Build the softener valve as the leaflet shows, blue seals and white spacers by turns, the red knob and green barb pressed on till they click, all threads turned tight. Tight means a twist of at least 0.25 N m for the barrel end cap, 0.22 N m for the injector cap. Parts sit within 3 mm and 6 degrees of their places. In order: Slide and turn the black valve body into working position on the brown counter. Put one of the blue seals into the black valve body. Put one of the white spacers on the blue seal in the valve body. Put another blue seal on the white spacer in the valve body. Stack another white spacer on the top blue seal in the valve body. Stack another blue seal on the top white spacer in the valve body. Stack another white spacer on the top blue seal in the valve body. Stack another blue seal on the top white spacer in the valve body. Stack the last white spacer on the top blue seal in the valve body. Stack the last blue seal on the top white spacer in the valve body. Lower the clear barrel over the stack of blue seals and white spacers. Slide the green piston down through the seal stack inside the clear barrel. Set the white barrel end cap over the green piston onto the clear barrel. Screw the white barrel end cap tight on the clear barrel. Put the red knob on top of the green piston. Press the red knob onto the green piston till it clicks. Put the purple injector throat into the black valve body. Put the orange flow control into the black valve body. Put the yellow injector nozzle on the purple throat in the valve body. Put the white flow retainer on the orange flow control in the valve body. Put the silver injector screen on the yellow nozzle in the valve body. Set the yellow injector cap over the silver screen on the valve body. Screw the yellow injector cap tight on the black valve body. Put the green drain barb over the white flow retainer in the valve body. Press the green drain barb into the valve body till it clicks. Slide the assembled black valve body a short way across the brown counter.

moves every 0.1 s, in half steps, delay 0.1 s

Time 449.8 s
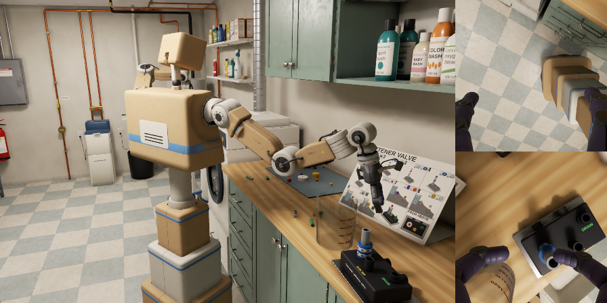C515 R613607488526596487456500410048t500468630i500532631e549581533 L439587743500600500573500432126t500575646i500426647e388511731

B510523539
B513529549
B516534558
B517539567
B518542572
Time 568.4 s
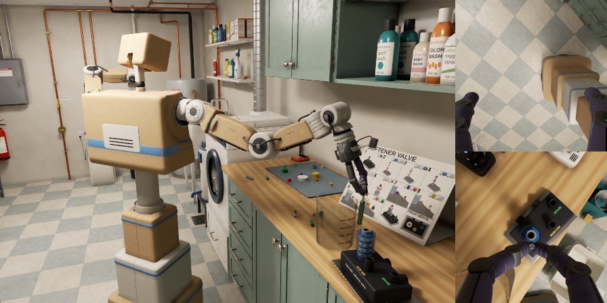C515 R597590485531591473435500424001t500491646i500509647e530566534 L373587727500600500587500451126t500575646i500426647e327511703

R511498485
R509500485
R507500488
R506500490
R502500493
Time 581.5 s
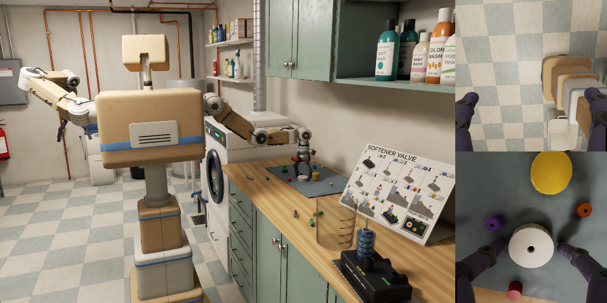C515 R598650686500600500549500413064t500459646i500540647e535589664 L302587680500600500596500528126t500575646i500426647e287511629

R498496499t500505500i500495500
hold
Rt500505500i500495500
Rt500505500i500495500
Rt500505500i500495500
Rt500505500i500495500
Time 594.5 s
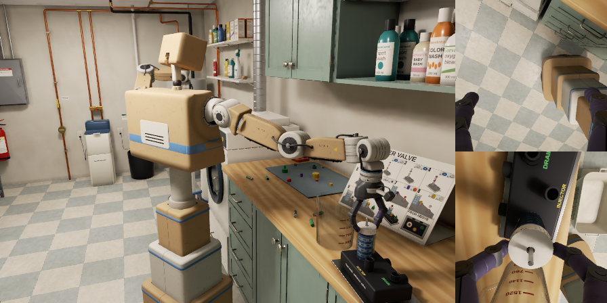C515 R600618481501600501402501482047t500468646i500531646e554565527 L440588744500600500573500432126t500575646i500426647e388511731

R495498497498604501500
R495498497501596502500
R495498497501562502500
hold
R493498498498504501500
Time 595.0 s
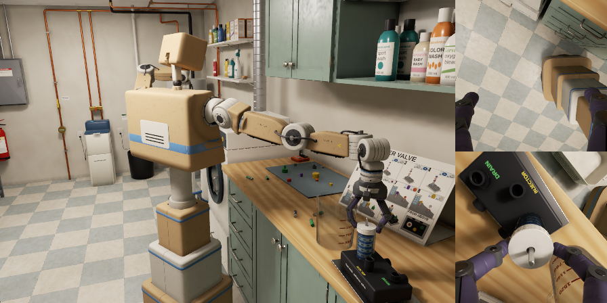C515 R600618481500600500415500553047t500468646i500531646e557558527 L440587744500600500573500432126t500575646i500426647e388511731

hold
Rt500513497i500484497
Rt500510498i500488498
Rt500503499i500496499
R493498498500498500500t500499500i500501500
R495498497500492500500t500497500i500503500
R496498499500480500500t500495500i500505500
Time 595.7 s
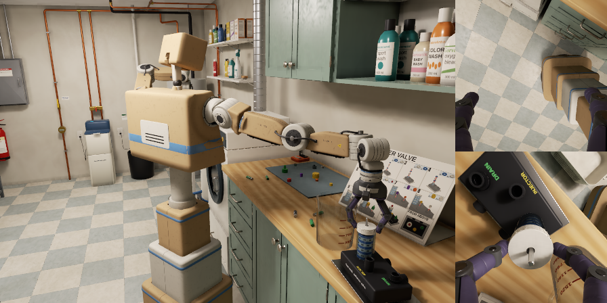C515 R600618481500600500415500553049t500466646i500532646e556559528 L440587744500600500573500432126t500575646i500426647e388511731

R496496501500444500500
R496496501500408500500e491524498
R498496501500392500500
R496496501500388500500
R496496501500388500500
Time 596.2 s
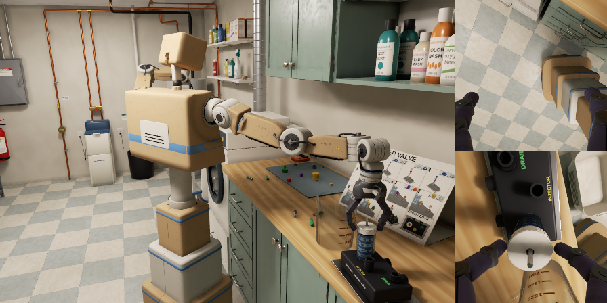C515 R600618481500600500400500497058t500462646i500536646e555562527 L440587744500600500573500432126t500575646i500426647e388511731

R496498499500388500500i500501501
R496498499500388500500
R496498501500386500500
R496496501502388499500
R496496501502390499500
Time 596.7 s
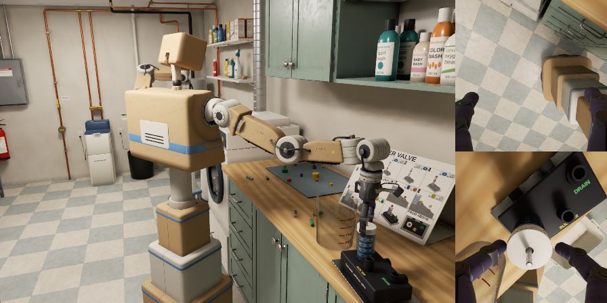C515 R600618481500600499453499412059t500462646i500538647e552569526 L440587744500600500573500432126t500575646i500426647e388511731

R498496499500386500500
R498496499500386500500
R498496501502388499500
R496496501502390499500
R496498501500386500500
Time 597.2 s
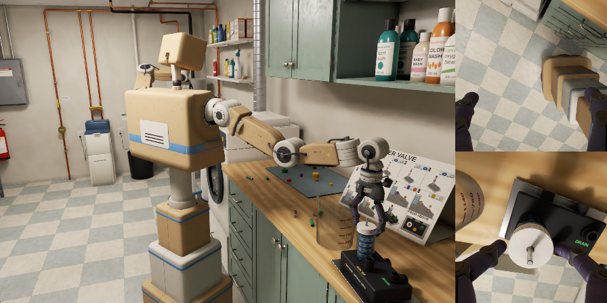C515 R600618481500600500550500414059t500462646i500538647e550571525 L440587744500600500573500432126t500575646i500426647e388511731

R496498499500386500500
R496496499502388499500e498480486
R498496501502388499500
R498496501500386500500
R496496501500386500500
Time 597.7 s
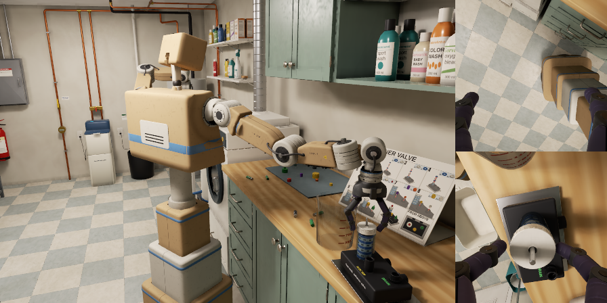C515 R600618481500600500600500499059t500462646i500538647e549568523 L440588744500600500573500432126t500575646i500426647e388511731

R496496501500388500500
R496496501502390499500
R496496499502386499500
R496496499500388500500
R496496501500388500500
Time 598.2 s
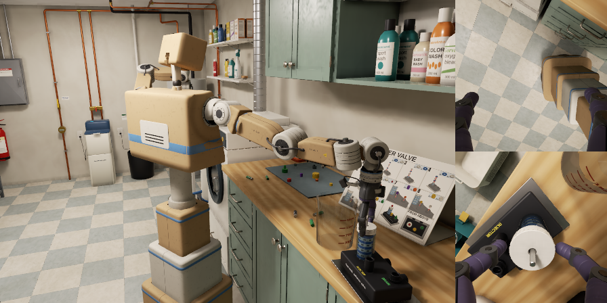C515 R600618481500600500552500586059t500462646i500538647e548561519 L440587744500600500573500432126t500575646i500426647e389511731

R498496501500390500500
R498496501500388500500
R496496499500396500500
R496496499500434500500
R496496501500474500500
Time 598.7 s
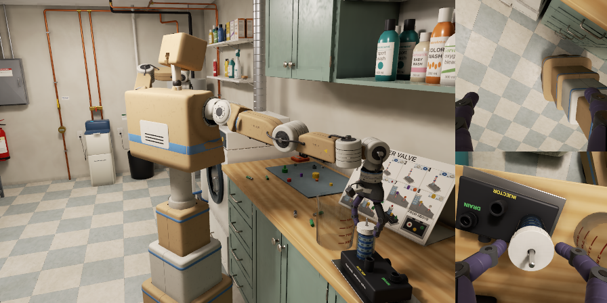C515 R600618481499600500455500589059t500462646i500538647e548555517 L440587744500600500573500432126t500575646i500426647e389511731

hold
hold
hold
hold
R494496500
R493496498
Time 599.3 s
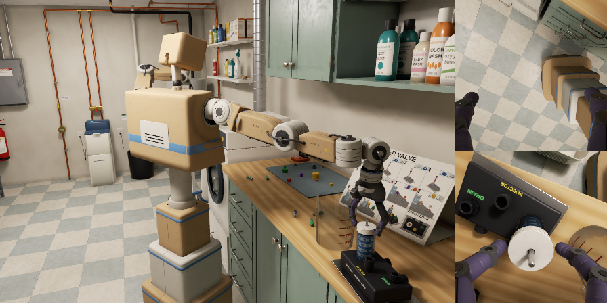C515 R600618481499600500445500583059t500462646i500538647e548555517 L440587744500600500573500432126t500575646i500426647e389511731

hold
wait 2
Rt500505500i500495500
hold
Rt500505500i500495500
Rt500505500i500495500
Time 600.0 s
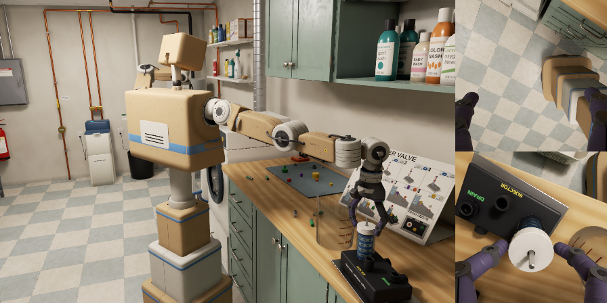C515 R599618481499600500445500583053t500465646i500535647e548555517 L440587744500600500573500432126t500575646i500426647e389511731

Rt500505500i500499500
Rt500503499i500495499
Rt500507498i500489497
Rt500511497i500482495
R496496501499526498500
R496496501499570498500t500512497i500482496e498504501
R496496499500602500500
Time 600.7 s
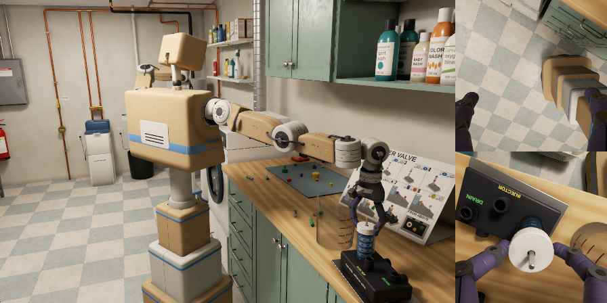C515 R599618481500600500457500590047t500468646i500532646e548556517 L440587744500600500573500432126t500575646i500426647e389511731

R498496499500612500500
R498496499500614500500
R498496499499616498500
R498496499499614498500
R497496497500616500500
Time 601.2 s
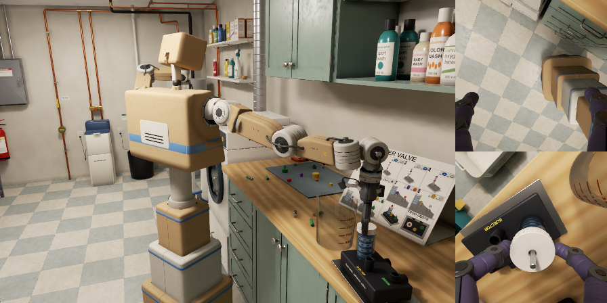C515 R599618481500600500554500584047t500470646i500533647e548560518 L440588744500600500573500432126t500575646i500426647e388511731

R497496497500618500500
R497496497498616501500t500509498
R497496495498614501500
R497496495500614500500
R495496495500614500500
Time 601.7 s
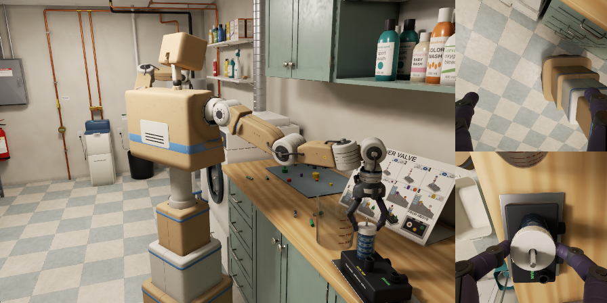C515 R600618481500600500600500494047t500470646i500534647e549568522 L440588744500600500573500432126t500575646i500426647e388511731

R495496497498612501500
R495496497498612501500
R495496497498614501500
R495496497500616500500
R493496498500618500500
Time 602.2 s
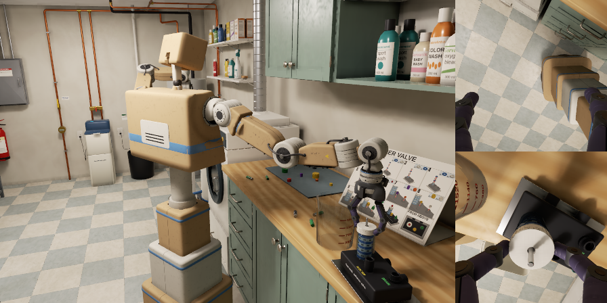C515 R600618481500600500545500411047t500468646i500532647e549571525 L440587744500600500573500432126t500575646i500426647e388511731

R493496498498614501500
R493496498498614501500
R494496500498614501500e507492502
R494496500500616500500
R494496500500616500500t500513497i500486496
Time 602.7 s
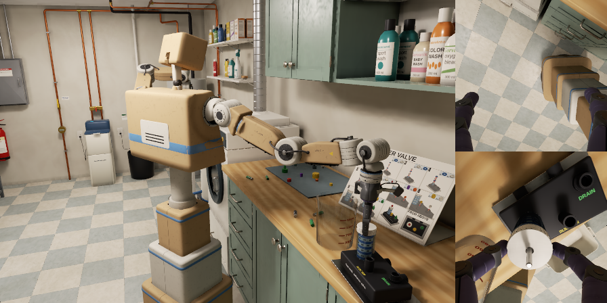C515 R600618481500600500445500416047t500466646i500530647e551570526 L440587744500600500573500432126t500575646i500426647e388511731

R494496500498614501500
R496496499498616501500
R495496497500616500500
R495494497500614500500
R495494497499614502500e512474505
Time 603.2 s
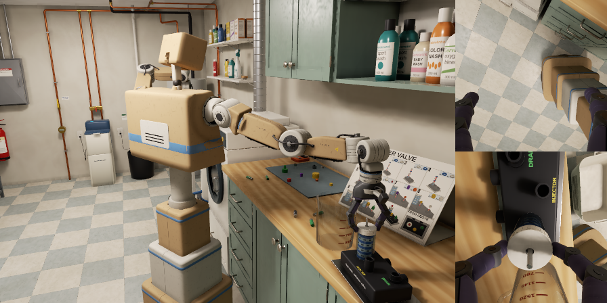C515 R600618481501600501400501506047t500467646i500530646e554563527 L440588744500600500573500432126t500575646i500426647e388511731

R493494498499588502500
R493494496498544501500
R493494496500514500500
hold
hold
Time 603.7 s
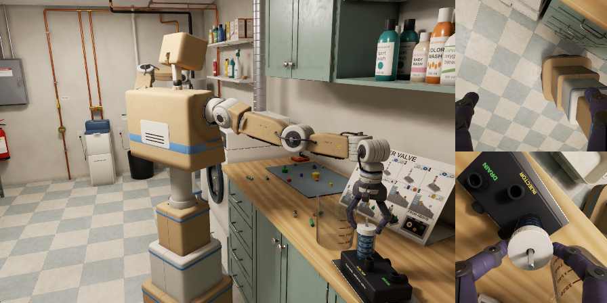C515 R600618481500600501416500554047t500467646i500530646e556559527 L440588744500600500573500432126t500575646i500426647e388511731

hold
R493494498498498501500t500507499i500492498
R493494498498496501500t500499500i500499500
R493494498500490500500t500498500i500502500
R493496498500480500500t500496500i500504500
R496496499500444500500t500496500i500504500
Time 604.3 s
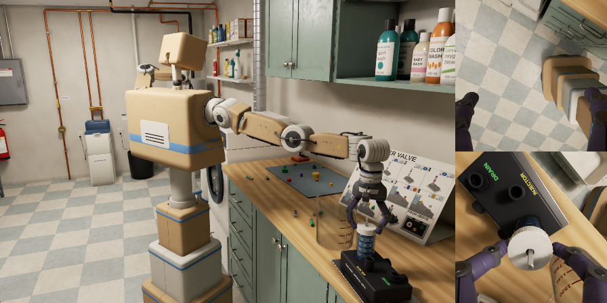C515 R600618481500600500414500552050t500465646i500532647e556560527 L440587744500600500573500432126t500575646i500426647e388511731

R498498501500408500500
R498498501500392500500t500499500i500503500
R496498501500388500500
R496496501499386498500i500502500
R496496501502388499500
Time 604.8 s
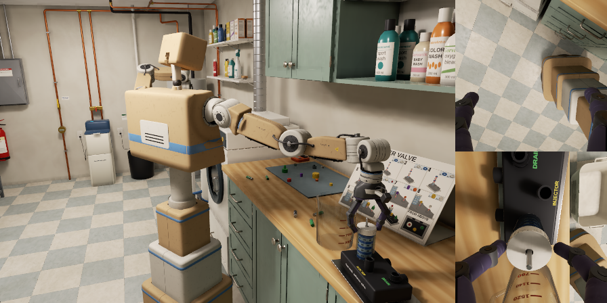C515 R600618481499600500403499476058t500462646i500536646e554564527 L440587744500600500573500432126t500575646i500426647e389511731

R496496499500386500500
R496496499500388500500
R496498501500388500500
R496498501502386499500
R496496499502388499500
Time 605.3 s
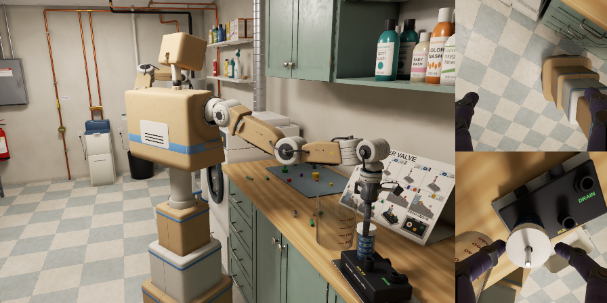C515 R599618481499600499470499405059t500462646i500537646e551570526 L440587744500600500573500432126t500575646i500426647e388511731

R496496499502390499500
R498496501499386498500
R498496501499388498500
R496496501500388500500
R496496499500390500500
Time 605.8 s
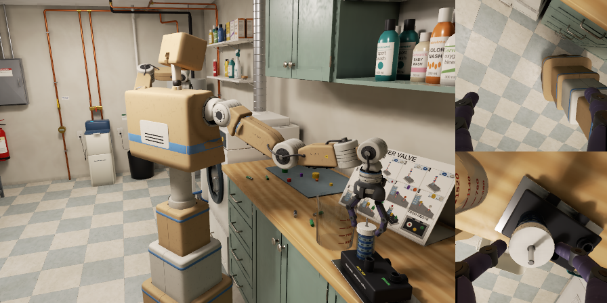C515 R599618481500600499568499427059t500462646i500537646e549572525 L440587744500600500573500432126t500575646i500426647e388511731

R498496499502390499500e500476485
R498496501502390499500
R496496501500388500500
R496498501500388500500
R496496501500390500500
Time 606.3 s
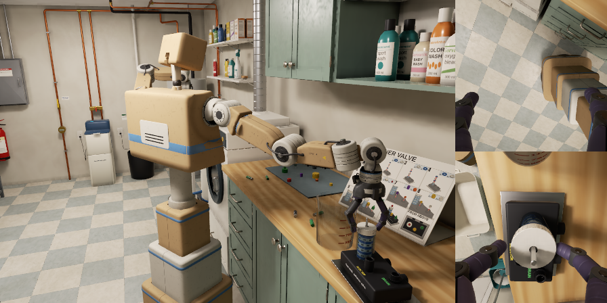C515 R599618481500600500598500520059t500462646i500537647e549568522 L440587744500600500573500432126t500575646i500426647e388511731

R496496501500390500500
R498496499500390500500
R496496499500388500500
R496496501500388500500
R496496501500396500500
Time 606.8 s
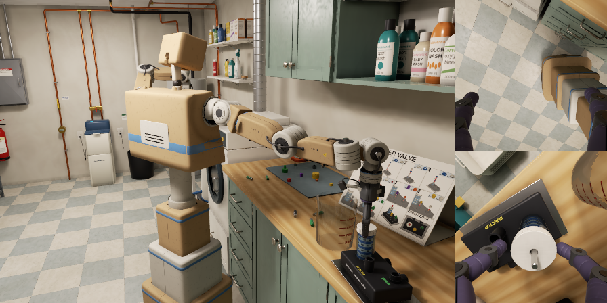C515 R599618481500600500533500594059t500462646i500538647e548560518 L440587744500600500573500432126t500575646i500426647e389511731

R496496501500432500500
R496496501500474500500
hold
hold
Rt500505500i500495500
hold
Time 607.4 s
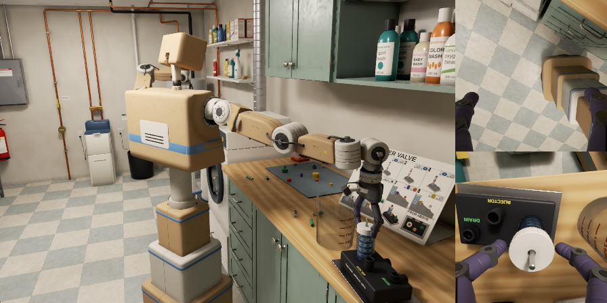C515 R599618481500600500484500599059t500462646i500538647e548557517 L440587744500600500573500432126t500575646i500426647e389511731

Rt500505500i500495500
Rt500505500i500499500
Rt500505500
Rt500502500i500496500
Rt500505499i500489498
Rt500509497i500483496
R496496499500522500500t500511497i500482496
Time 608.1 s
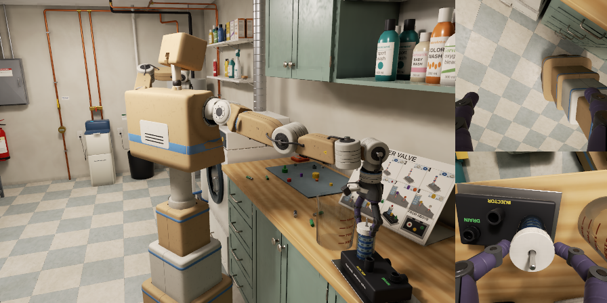C515 R599618481500600500484500599049t500468646i500534647e548557517 L440587744500600500573500432126t500575646i500426647e389511731

R498496499500564500500t500512497i500482496
R498496499500596500500e503510505
R498496499499606498500
R498496499499606498500t500510498
R498496499500606500500
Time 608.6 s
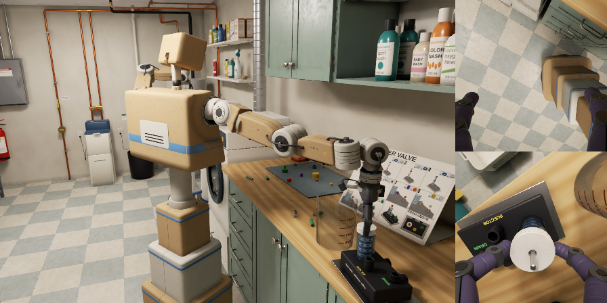C515 R599618481500600500542500591048t500470646i500534647e548560518 L440588744500600500573500432126t500575646i500426647e389511731

R497496497500608500500
R497496497498608501500
R497496497498608501500
R497496495500606500500
R497496495500610500500
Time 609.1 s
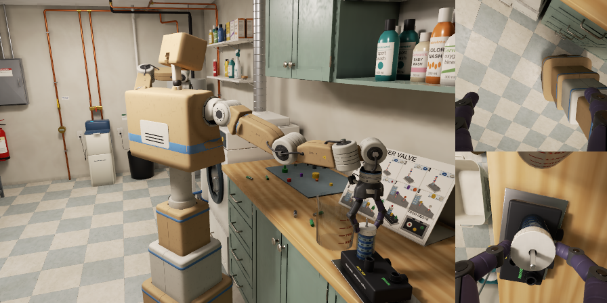C515 R599618482500600500598500518048t500470646i500534647e549568522 L440588744500600500573500432126t500575646i500426647e388511731

R495496495498608501500
R495496497498606501500
R495496497500608500500
R495496497500608500500
R495496497498608501500
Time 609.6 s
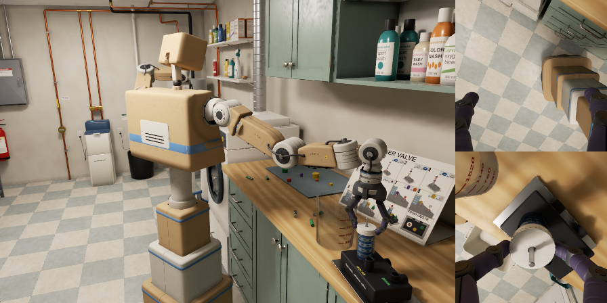C515 R600618481500600501570500429047t500469646i500533647e549571525 L440588744500600500573500432126t500575646i500426647e388511731

R495496497498608501500
R495496497498606501500
R495496497498606501500
R494496500500608500500e505496503
R494496500500608500500t500513497i500486496
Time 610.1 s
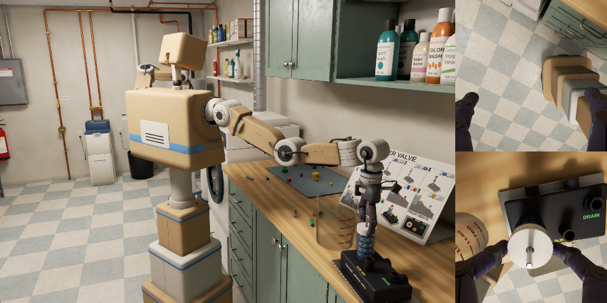C515 R600619481500600500480500402047t500467646i500530646e551570526 L440587744500600500573500432126t500575646i500426647e388511731

R495496497498608501500
R495496497498608501500
R496496499498608501500
R495496497498608501500
R495496497498608501500
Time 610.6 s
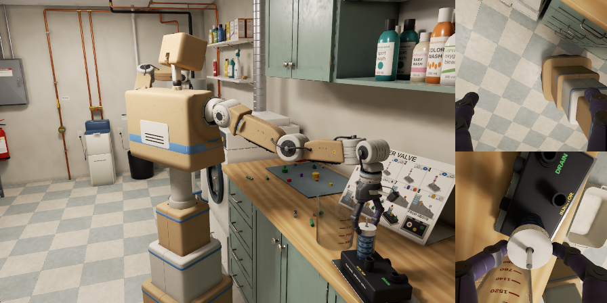C515 R600619481500600500408500461047t500466646i500530646e553566526 L440588744500600500573500432126t500575646i500426647e388511731

R495494497498606501500
R495496495500606500500
R493496496501586502500
R493494496499544502500
hold
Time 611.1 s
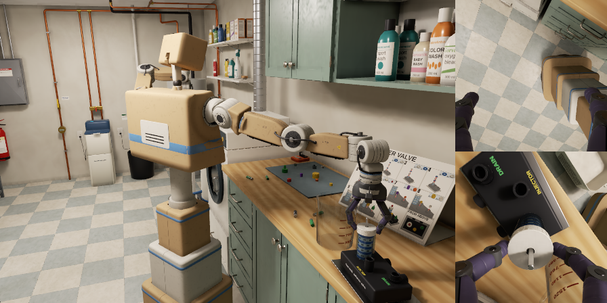C515 R600619481500600501413500549047t500467646i500531646e556559527 L440588744500600500573500432126t500575646i500426647e388511731

hold
Rt500510498i500489498
R493494496500498500500t500503499i500496499
R493494496500492500500t500499500i500501500e496510499
R493496498500480500500t500497500i500503500e496512499
R494496500500446500500t500495500i500504500
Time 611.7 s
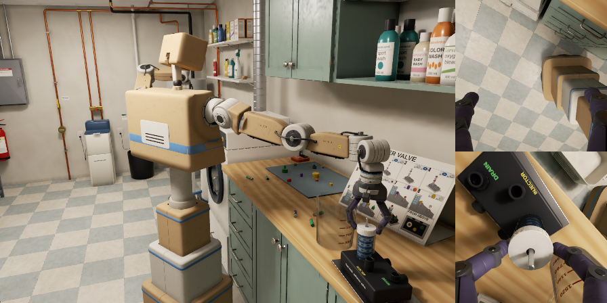C515 R600619481500600500414500552049t500466646i500532646e556559527 L440587744500600500573500432126t500575646i500426647e388511731

R496496501500412500500
R496498501500392500500
R496498501500388500500t500499500i500502500
R496496499499390498500t500501500
R496496501500392500500t500501500
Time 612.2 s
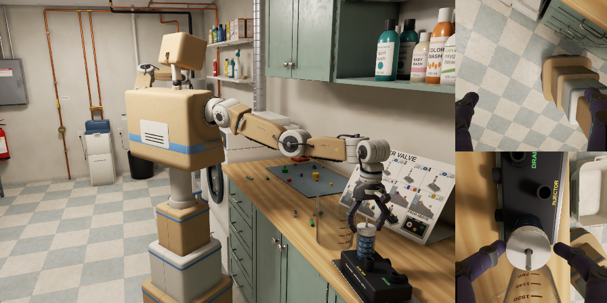C515 R599619481499600500402499478058t500461646i500536646e554564527 L440588744500600500573500432126t500575646i500426647e388511731

R496496501500390500500i500501500
R498496501500388500500
R496498499502388499500
R496498499502390499500
R496496499501392498500
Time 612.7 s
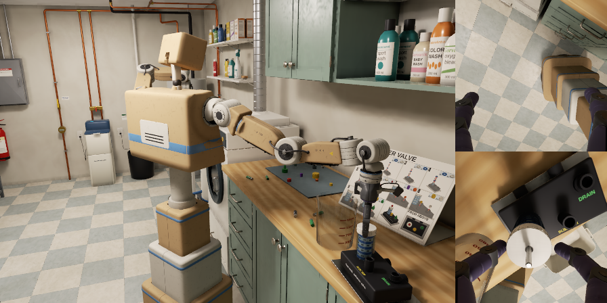C515 R599619481499600500467500406058t500462646i500537646e551570526 L440587744500600500573500432126t500575646i500426647e388511731

R498496501499392498500
R498496501500390500500
R498496501500392500500
R496496499500390500500
R496498499500392500500
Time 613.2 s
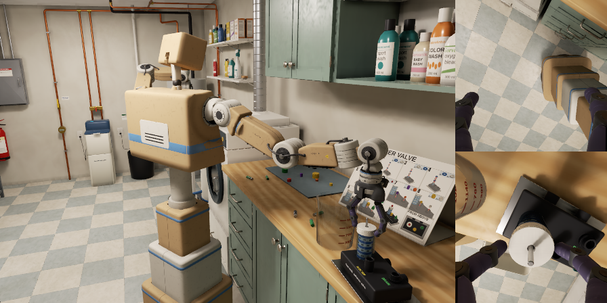C515 R600618481500600500562500422058t500462646i500537646e549572525 L440587744500600500573500432126t500575646i500426647e388511731

R496496501502390499500e498480486
R498496501502392499500
R498496501500390500500
R496496501500390500500
R496496501500390500500
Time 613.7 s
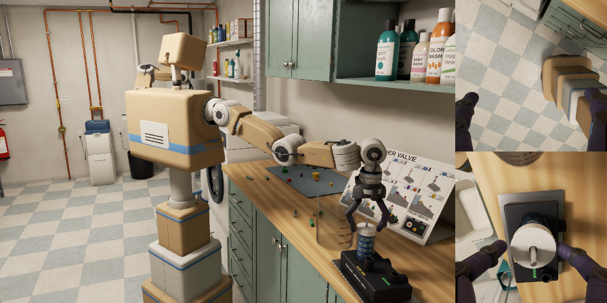C515 R599619481500600500599500510058t500462646i500537646e549567522 L440587744500600500573500432126t500575646i500426647e388511731

R496496499500390500500
R496496499500392500500
R496496501500392500500
R496496501500392500500
R496496501500398500500
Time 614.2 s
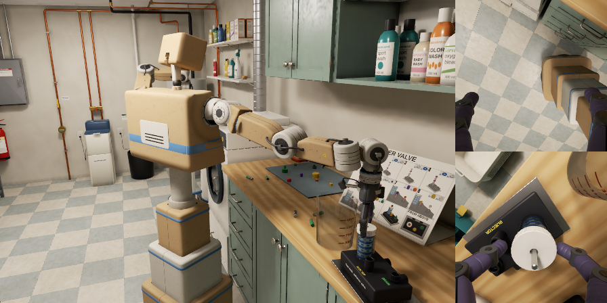C515 R599619481500600500545500589059t500462646i500537646e548560518 L440587744500600500573500432126t500575646i500426647e389511731

R496496501500436500500
hold
hold
hold
Rt500505500i500495500
hold
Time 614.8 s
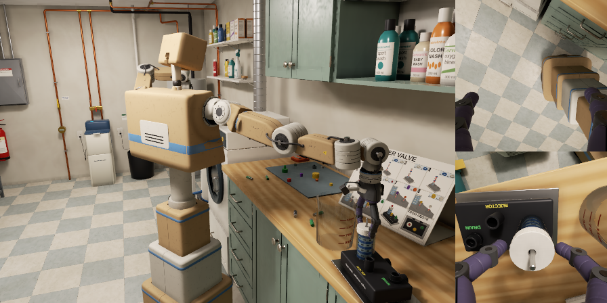C515 R599618481500600500497500600059t500462646i500537646e548557517 L440587744500600500573500432126t500575646i500426647e389511731

Rt500505500i500495500
Rt500505500i500501500
Rt500505500i500501500
Rt500501500i500497500
Rt500505499i500489499
Rt500509498i500483497
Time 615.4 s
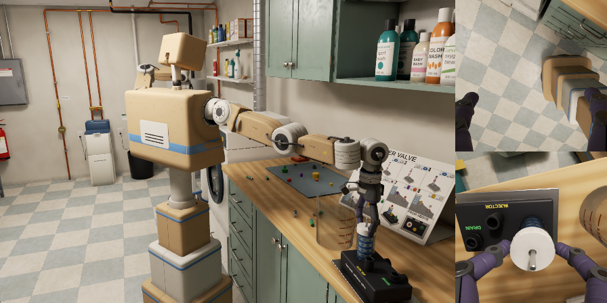C515 R599618481500600500497500600050t500468646i500535647e548557517 L440587743500600500573500432126t500575646i500426647e389511731

R496496499500524500500t500511497i500483496
R496498499500566500500t500512497i500482496
R496498499500598500500
R498496499500610500500
R498496499500612500500
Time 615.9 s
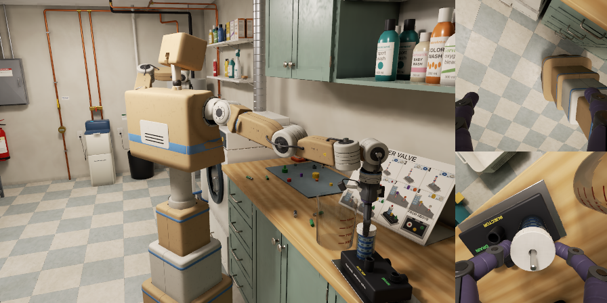C515 R599619481500600500547500588047t500470646i500534647e548560518 L440588744500600500573500432126t500575646i500426647e388511731

R498496499500612500500e501524512
R497496497499614498500
R497496497499612498500
R497496497498612501500
R497496495498610501500
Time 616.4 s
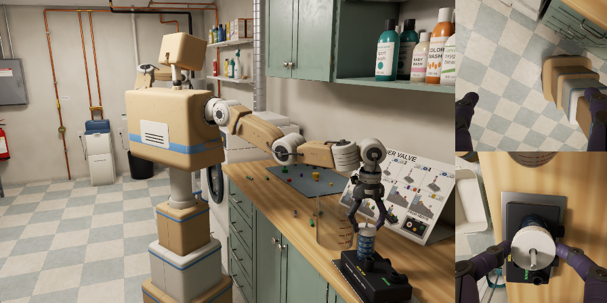C515 R599619482500600500600500505047t500470646i500534647e548567522 L440588744500600500573500432126t500575646i500426647e388511731

R497496495500610500500
R495496497500612500500
R495496497498612501500
R495496497498614501500
R495496495500612500500
